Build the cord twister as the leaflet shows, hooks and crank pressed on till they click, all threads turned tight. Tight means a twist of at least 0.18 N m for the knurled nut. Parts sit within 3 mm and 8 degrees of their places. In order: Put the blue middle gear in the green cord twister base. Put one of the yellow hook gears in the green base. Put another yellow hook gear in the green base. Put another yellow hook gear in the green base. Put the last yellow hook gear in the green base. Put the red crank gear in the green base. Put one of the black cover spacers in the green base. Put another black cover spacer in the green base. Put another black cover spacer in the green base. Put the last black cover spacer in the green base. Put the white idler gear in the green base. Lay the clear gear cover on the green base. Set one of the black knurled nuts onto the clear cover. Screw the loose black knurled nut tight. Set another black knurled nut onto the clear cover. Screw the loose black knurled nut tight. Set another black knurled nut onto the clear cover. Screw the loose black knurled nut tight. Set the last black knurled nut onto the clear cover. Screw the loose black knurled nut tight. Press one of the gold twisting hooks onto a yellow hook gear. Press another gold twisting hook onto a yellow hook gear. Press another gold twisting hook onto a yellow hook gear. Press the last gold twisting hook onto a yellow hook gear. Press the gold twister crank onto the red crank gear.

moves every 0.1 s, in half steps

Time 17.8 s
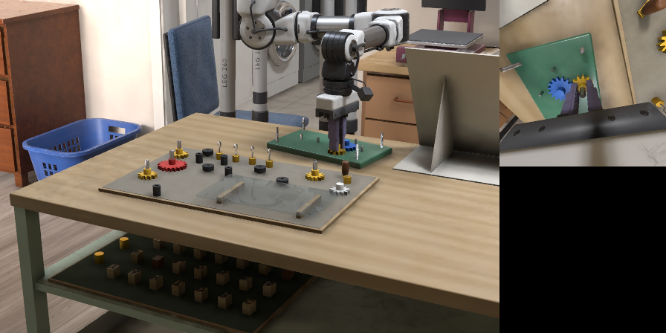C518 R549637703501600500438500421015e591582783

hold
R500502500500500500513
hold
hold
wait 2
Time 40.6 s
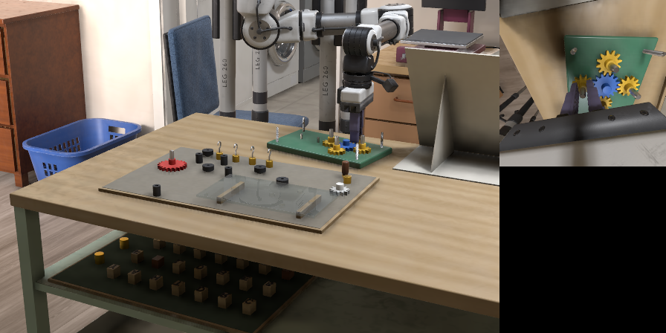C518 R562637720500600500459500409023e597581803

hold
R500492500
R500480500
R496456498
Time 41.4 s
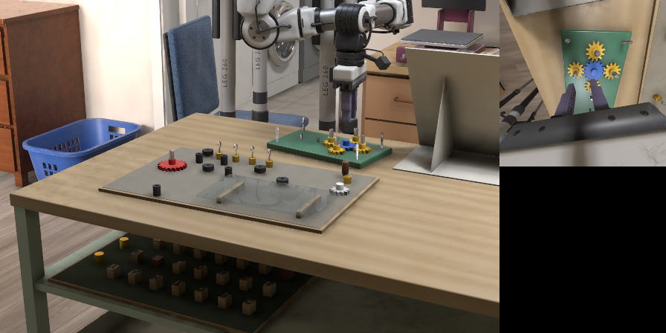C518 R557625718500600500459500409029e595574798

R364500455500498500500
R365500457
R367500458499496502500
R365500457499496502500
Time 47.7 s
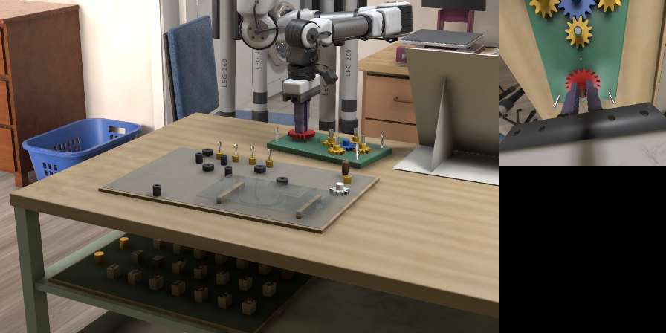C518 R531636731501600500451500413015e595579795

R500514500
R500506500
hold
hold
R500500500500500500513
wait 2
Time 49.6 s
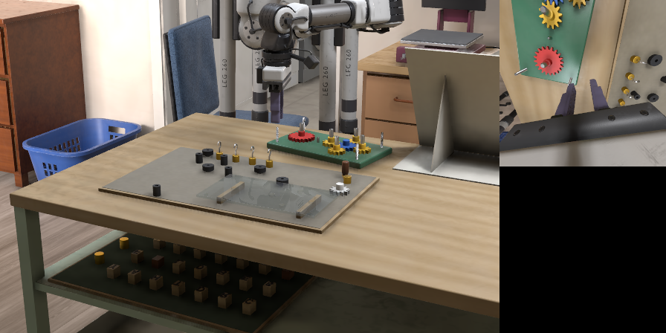C518 R513624715500600500484500401028e585569776

R397500408500436500500
R397500408499436502500
R399502409497438501500
R411512421498448499500
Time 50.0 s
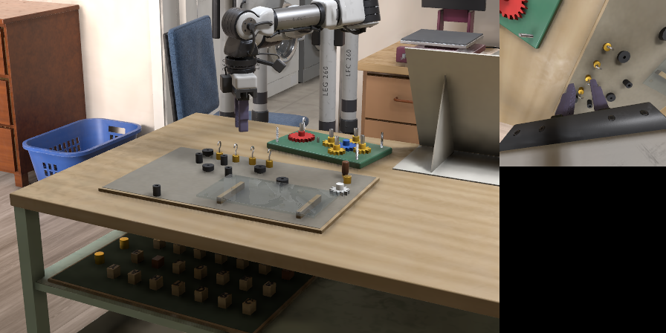C518 R493624697500600500526500403028e567566755

R431530439498460499500
R459542461497476501500
R482542481497488501500
R498530495
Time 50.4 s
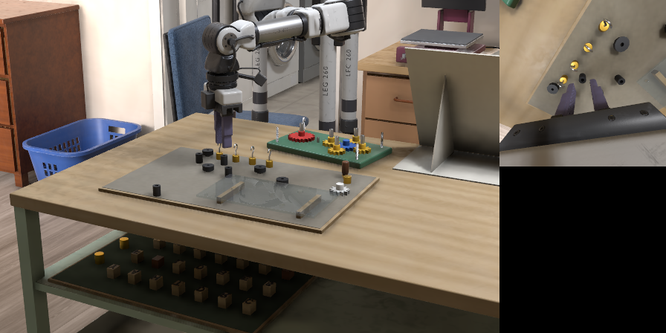C518 R486631690500600500541500409028e556569746

R500516500
hold
hold
hold
R502506501
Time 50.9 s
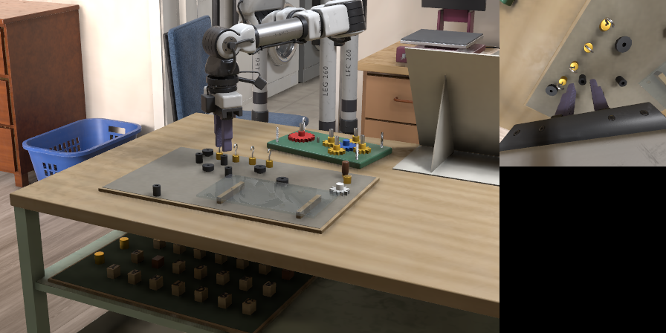C518 R486633690500600499540500409028e557570746

R502514501
R502528501
R500534500
R500532500
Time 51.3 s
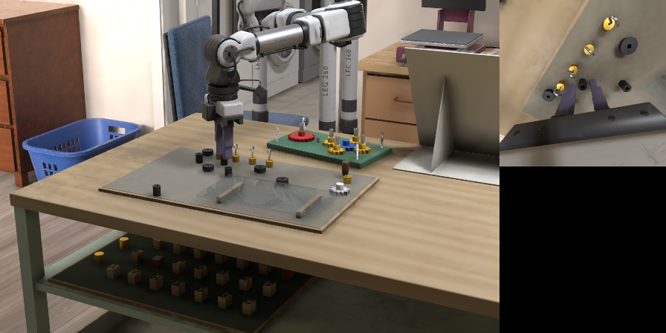C518 R486638691500600499540500409028e557572746

R500522500502500501472
R500512500
hold
hold
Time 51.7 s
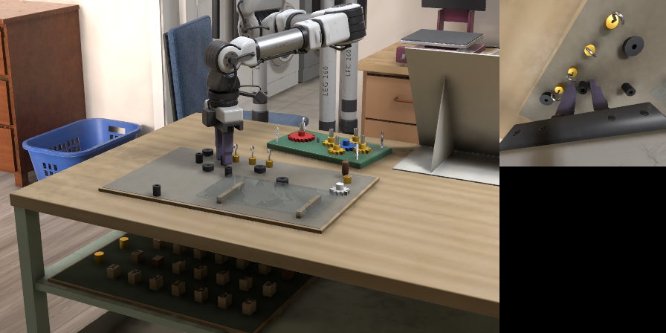C518 R486640691500600500540500409019e557574746

hold
hold
R500496500
R500486500498502499500
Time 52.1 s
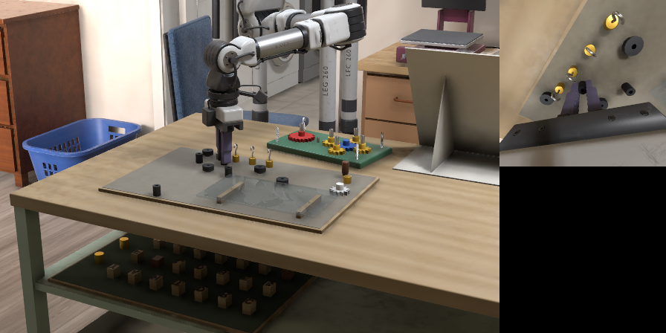C518 R486640691500600500540500409014e557573746

R500470500
R504442502500506500500e500480504
R512422503503510499500
R550426512502516501500
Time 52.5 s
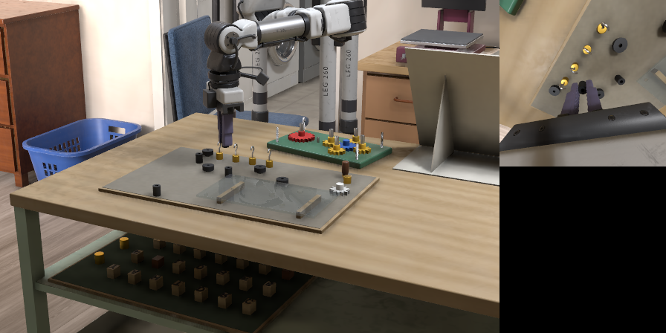C518 R487630691500600500537500407014e558569747

R591448522500518500500
R623474529500520500500
R631490532500520500500
R632500533500522500500
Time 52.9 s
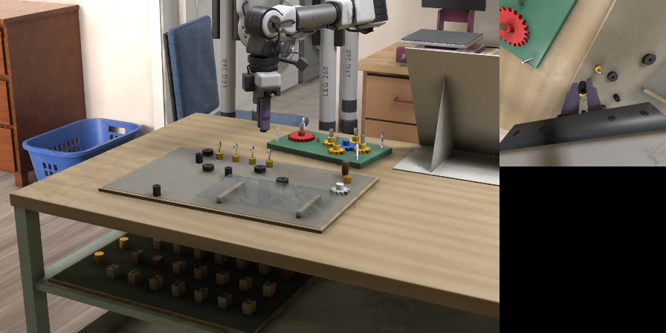C518 R511623697500600499522499402014e572567760

R632502533501522498500
R633500531501522498500
R633500531503522499500
R632502533502522501500
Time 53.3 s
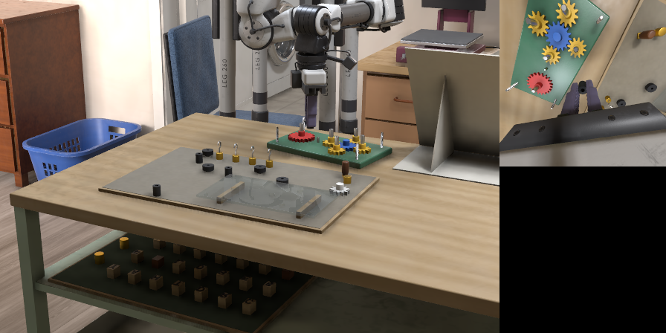C518 R537623703500600500506500400014e585569777

R632500533500522500500
R632500533500520500500
R631502532501518498500
R619508529501516498500
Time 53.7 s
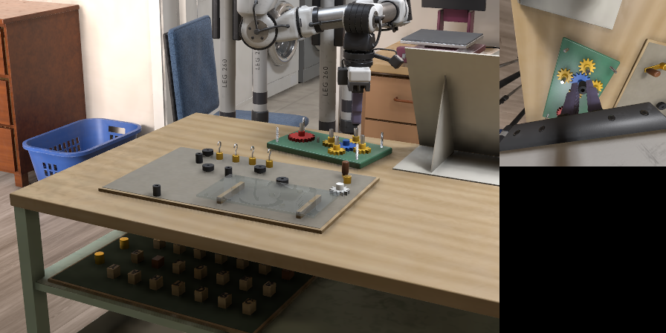C518 R563623710500600500493500400014e593572793

R601512525501514498500
R569516517
R541518510
R518512504
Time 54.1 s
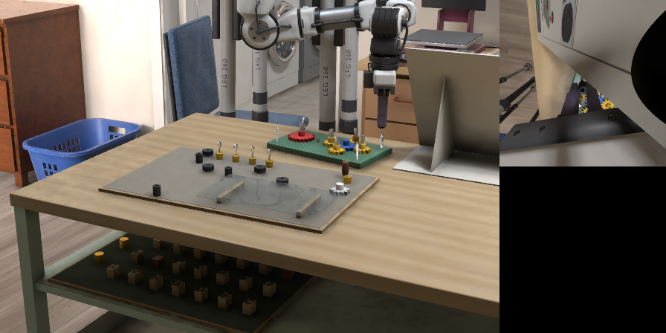C518 R576626713500600500488500401014e595574800

hold
R500500500
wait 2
R498506499
R498512499
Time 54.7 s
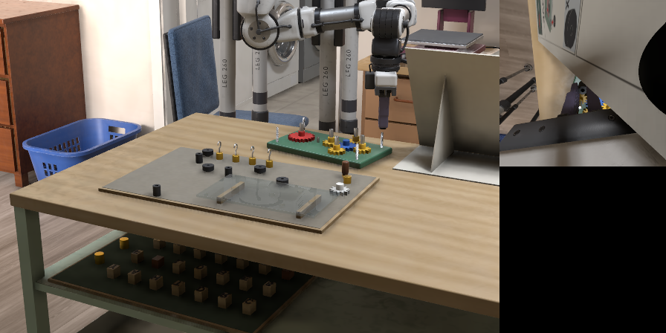C518 R576627713500600500488500401014e596575801

R497516501
R500518500
R500526500
R500536500
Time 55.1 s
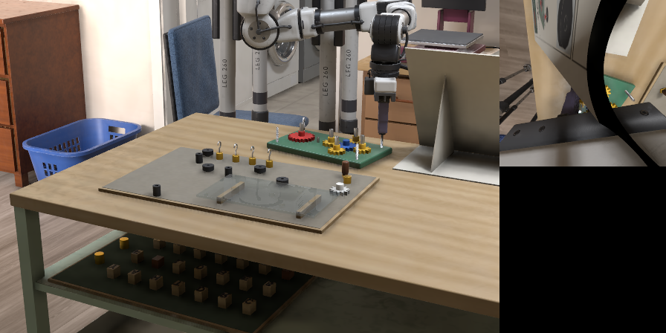C518 R576630713500600500488500401014e596576801

R500542500
R500540500
R500526500
hold
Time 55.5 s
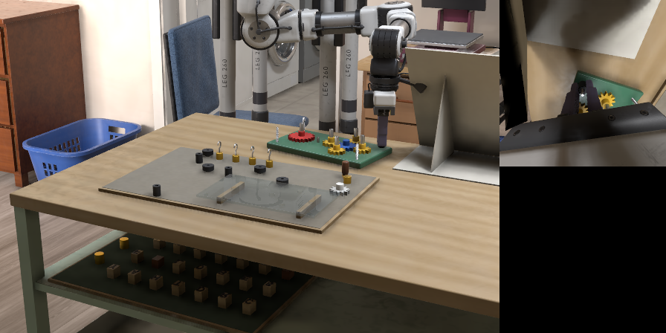C518 R576638713500600500488500401014e596580801

hold
R500502500500500500514
hold
hold
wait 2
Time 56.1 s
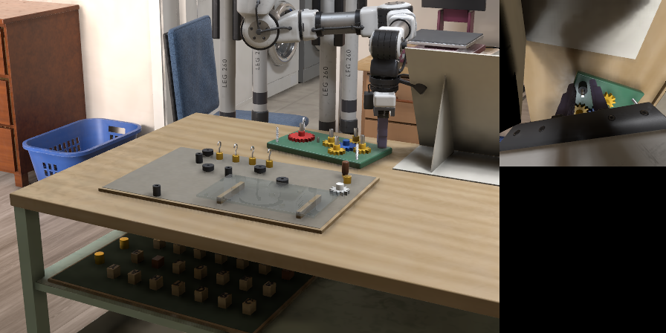C518 R576638713500600500488500401028e596580801

hold
R500496500
R500484500
R498468499
R485440493
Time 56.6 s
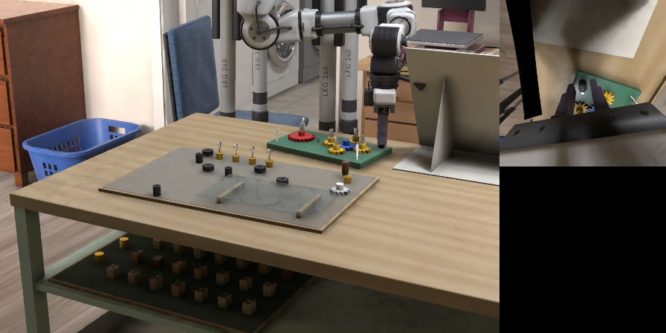C518 R576635713500600500488500401028e596579801

R466420484
R428426464
R397452447
R377478438
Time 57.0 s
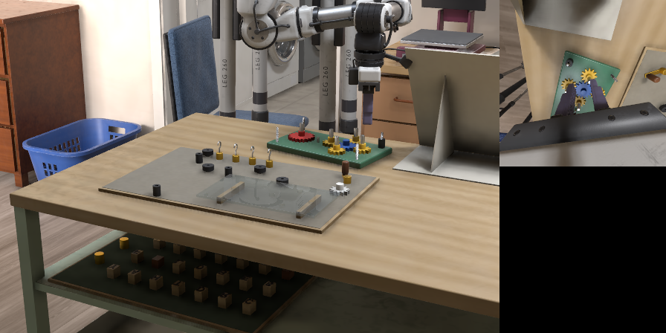C518 R564622707500600500488500401028e592571792

R373492436
R370500437
R368500437
R368500437
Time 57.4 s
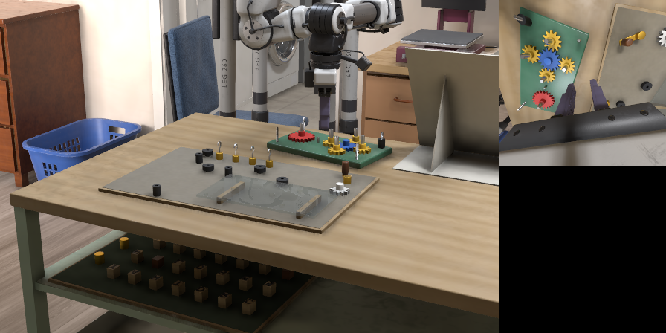C518 R541621696500600500488500401028e582569772

R370500437
R370500437
R370500437
R370504437
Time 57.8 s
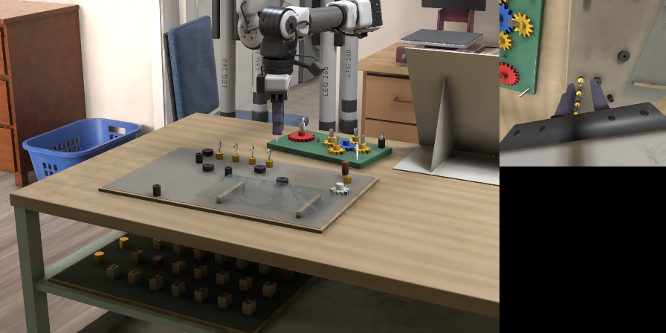C518 R512621681500600500488500401028e566569753

R376512440
R396534449
R421554461498498499500
R457556478
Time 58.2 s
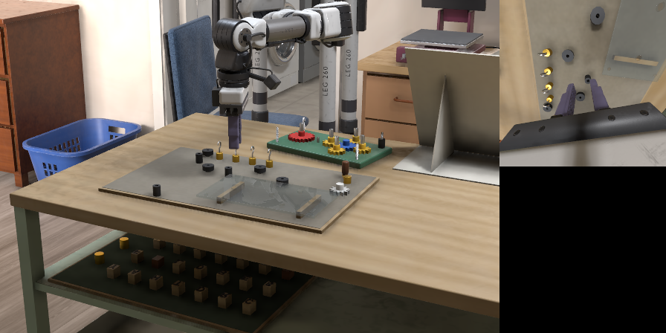C518 R491627671500600500489500401028e548572741

R484544492
R501524498
hold
hold
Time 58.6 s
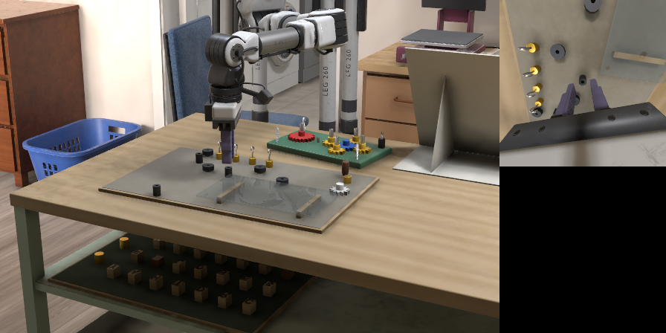C518 R489632670500600500489500401028e546575739

hold
hold
hold
R500506500
R500514500
